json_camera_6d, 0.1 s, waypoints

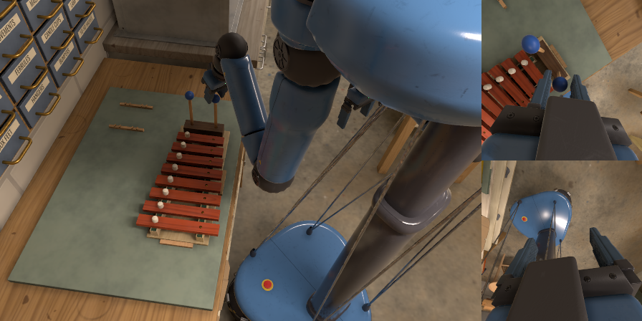R 361 -138 1146, -4 61 79, 83 -42 37, 94. L -79 -196 1076, -25 35 90, 79 -46 40, 36. Base. Camera 930, 4 -61 -79
{"right": {"position": [0.361, -0.138, 1.146], "rotation": [-0.555, -0.672, 0.490, 0.831, -0.418, 0.368], "gripper": 0.094}, "left": {"position": [-0.079, -0.196, 1.076], "rotation": [-0.555, -0.816, 0.158, 0.792, -0.462, 0.400], "gripper": 0.036}, "base": [0.000, 0.000, 0.000]}

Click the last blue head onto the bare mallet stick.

{"right": {"position": [0.361, -0.138, 1.146], "rotation": [-0.555, -0.672, 0.490, 0.831, -0.418, 0.368], "gripper": 0.094}, "left": {"position": [-0.073, -0.214, 1.052], "rotation": [-0.558, -0.814, 0.164, 0.791, -0.461, 0.402], "gripper": 0.036}, "base": [0.000, 0.000, 0.000]}
